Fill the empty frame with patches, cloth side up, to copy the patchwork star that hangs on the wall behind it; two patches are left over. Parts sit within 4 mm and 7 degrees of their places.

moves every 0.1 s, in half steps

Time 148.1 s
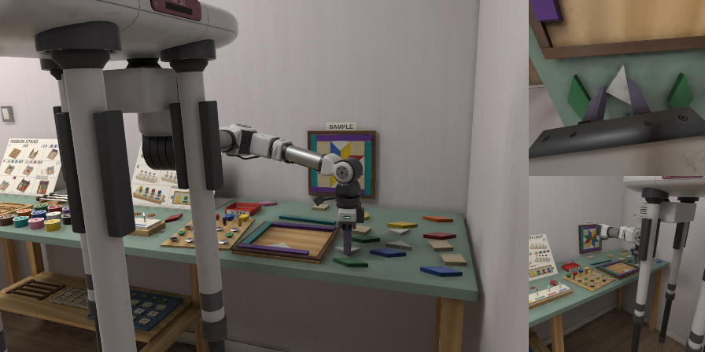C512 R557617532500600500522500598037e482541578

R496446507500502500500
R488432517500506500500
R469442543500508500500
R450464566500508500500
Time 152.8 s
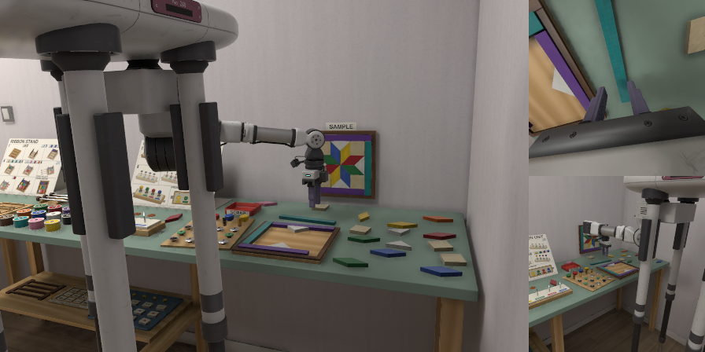C512 R542604604500600500548500588036e454534586

hold
R503504506
hold
R500500500
R500502500
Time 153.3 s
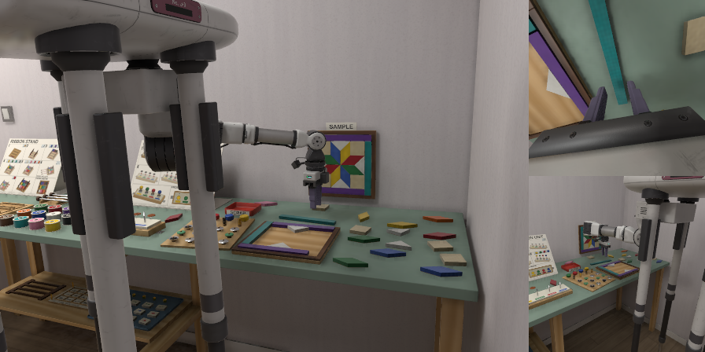C512 R542605605500600500548500588036e455535586

R499518501
R497536500
R497548500
R497548500
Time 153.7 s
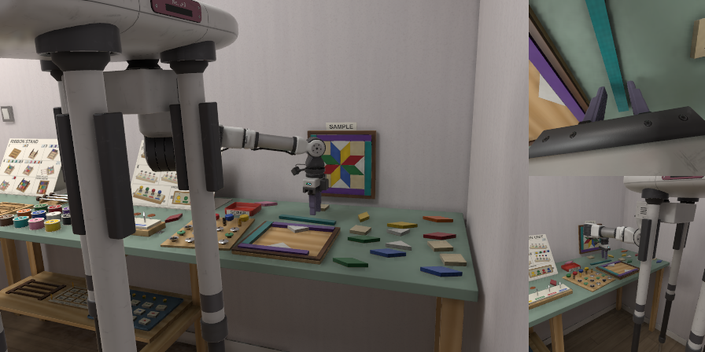C512 R542613605500600500548500588036e455538586

R497538500
R500528500
R500516500
R500506500
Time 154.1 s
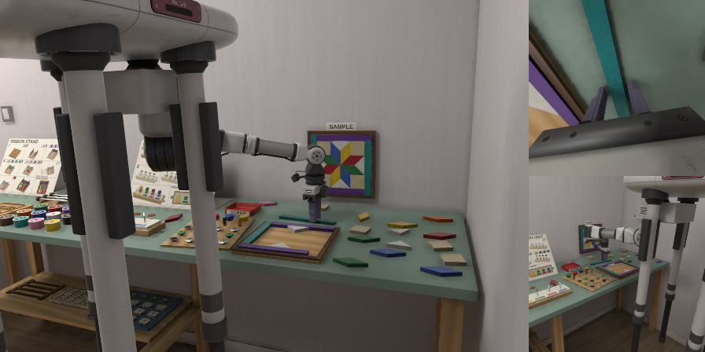C512 R542618605500600500548500588036e456541586

hold
R500498500500500500486
R500500500
hold
hold
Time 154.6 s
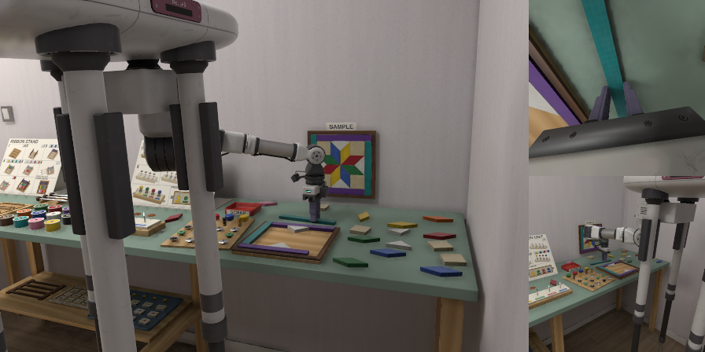C512 R542618605500600500548500588024e456541586

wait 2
R500500500499500499495
hold
R500500500500500500495
hold
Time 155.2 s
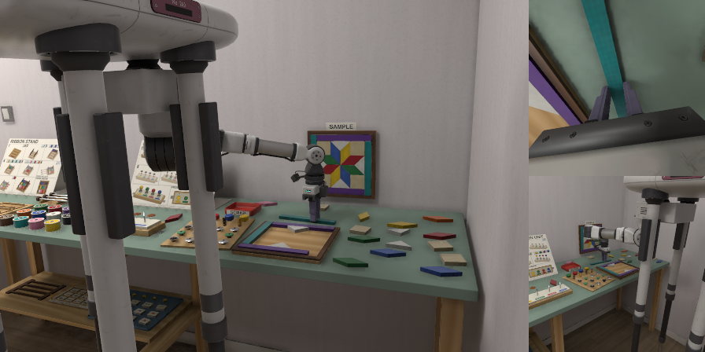C512 R542617605500600500548500588024e456541586

hold
R500486500
R500468500500502500500
R500444500500514500500
